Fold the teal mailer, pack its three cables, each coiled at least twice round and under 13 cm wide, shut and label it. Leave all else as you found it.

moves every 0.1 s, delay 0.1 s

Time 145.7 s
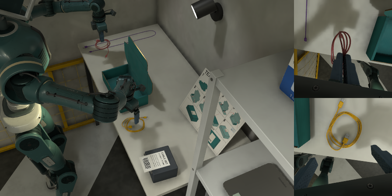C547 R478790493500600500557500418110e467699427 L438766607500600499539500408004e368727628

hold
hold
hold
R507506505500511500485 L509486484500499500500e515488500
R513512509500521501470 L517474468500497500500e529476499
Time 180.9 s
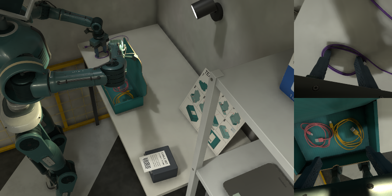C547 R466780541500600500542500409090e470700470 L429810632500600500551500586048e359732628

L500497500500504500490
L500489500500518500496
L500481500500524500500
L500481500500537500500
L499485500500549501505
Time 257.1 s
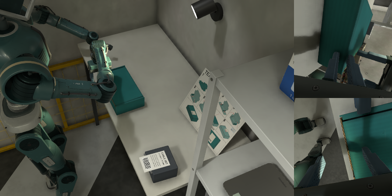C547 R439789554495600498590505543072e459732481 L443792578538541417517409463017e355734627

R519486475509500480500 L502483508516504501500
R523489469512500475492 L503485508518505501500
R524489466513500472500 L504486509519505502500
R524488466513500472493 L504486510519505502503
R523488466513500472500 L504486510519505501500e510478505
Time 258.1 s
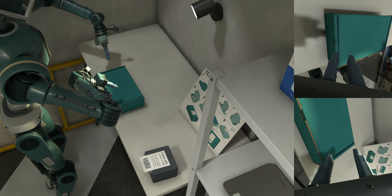C547 R463778517573558535553419525039e464727436 L451777580522588457518454413024e375713630

R520506451510501478500e481502450 L535495463519490512500
R520505451510501479495e474505449 L535495462519490512503
R517504449509500480500e470503450 L534495462519490512500
R515504448507500483500e472497457 L530495464517491511500
R512504447504502491500e472490460 L518496477511495506500
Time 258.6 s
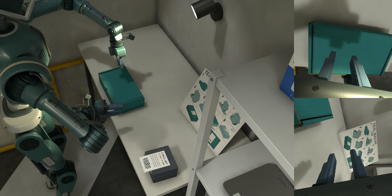C547 R473781490589520541519402508029e451727410 L469775561504600494540493409030e411706604

R510504447501504497500 L506499491
R508503447500504500500
R508504446499504501500
R508504445499505501500 L500500500499500500500
R509504445500505501500
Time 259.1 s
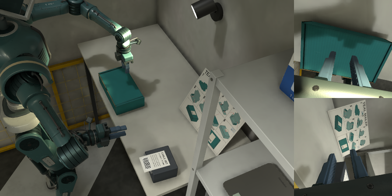C547 R479783460592516535515401506029e438716392 L473774557500600500543500410030e413706600

R511504446500504502500
R515503448499502502500
R519503449499501502500
R520503454499501503500
R513502472
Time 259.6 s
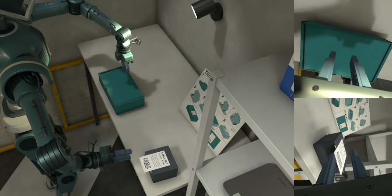C547 R487785431593520531519402506029e428705385 L473774557500600499543500410030e413706600

R505501490
hold
R500500501
hold
hold
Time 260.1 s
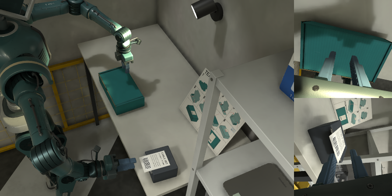C547 R489785427593521530520402507029e428704384 L472774557500600499543500410030e413706600

R500500501
hold
R500500501
hold
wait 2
R504507500502500494500
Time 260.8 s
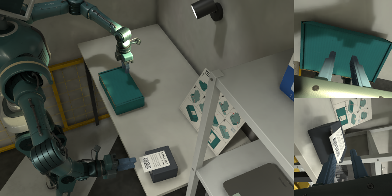C547 R489785427593521530520402506029e428704384 L472774557500600499543500410030e413706600

R508514501504500488496
R509517502504500487500
R509514502503500488500
R511508503502500493497
R513503504
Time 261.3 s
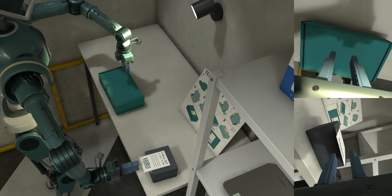C547 R494792428595500532500400500022e438719393 L473774557500600499543500410030e413706600

R515500504500501500497
R514500505
R509500503500500500496
hold
hold
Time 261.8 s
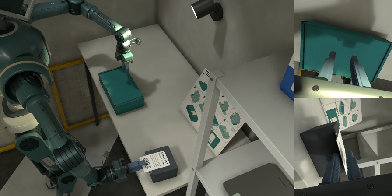C547 R500792430595500531500400500015e439720394 L473774557500600499543500410030e413706600

R499500500500500500497
hold
R500500500500500500497
hold
R500500500500500500497
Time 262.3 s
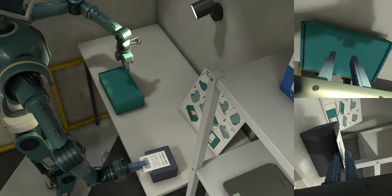C547 R499792430595500531500400500009e439720394 L472774557500600499543500410030e413706600

hold
R500499500500500500497
R498493500
R495487502
R489483510500500501500
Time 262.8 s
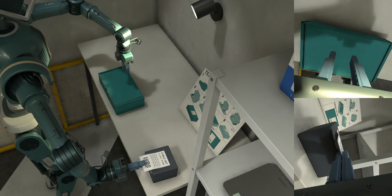C547 R498790430595500531500400500000e438718393 L473774557500600499543500410030e413706600

R485480520499500502500
R484482530499499503500
R483487537
R483494545500499501500e510509509
R483499551500498501500e516517516
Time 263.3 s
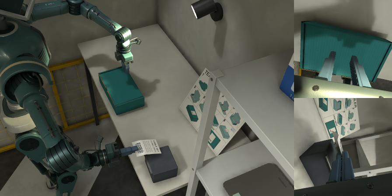C547 R489782447595504532504400501000e437715391 L472774557500600500543500410030e413706600

R484500553e517521519 L500501500
R483500553500498500500e517524522
R482500553500497500500e516525525
R483500552500497500500e515526528
R483501552500498501500e514527531
